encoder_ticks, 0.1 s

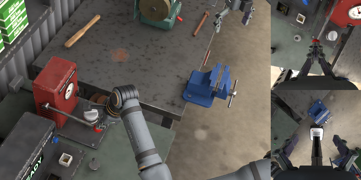R joints 110 -23 2 8 -110 25, 605 34 405, 0 0 -100, 0 -100 0, 106. L joints 19 59 92 46 -91 -108, 532 540 172, 31 21 -93, 92 -32 24, 0. Torso joints 809. Camera -181 815 1249, 57 -32 -76, -40 -91 8
3297,1781,2073,2144,794,2334,106,2259,2714,3089,2572,1015,822,0,809

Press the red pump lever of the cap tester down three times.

3290,1781,2084,2141,789,2335,106,2336,2725,3095,2586,935,810,0,808
